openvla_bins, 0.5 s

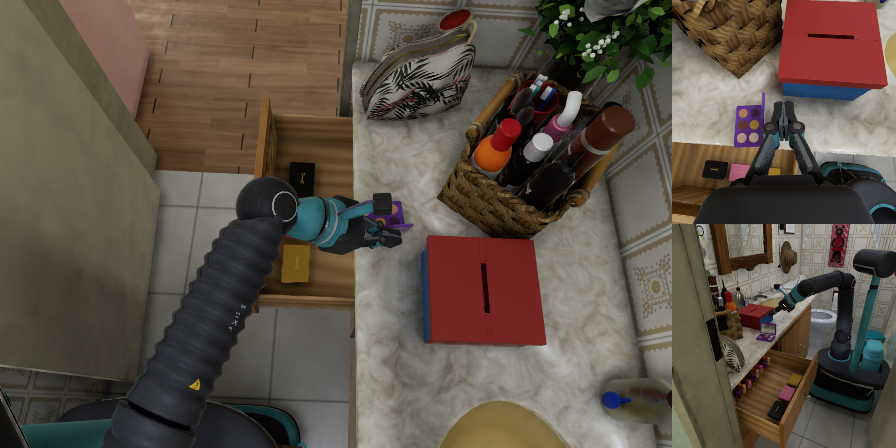R 86 22 739, 74 18 65, 9 93 -36, 0. Camera 1062, 4 -36 -93

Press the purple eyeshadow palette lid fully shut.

129 126 131 128 127 127 0
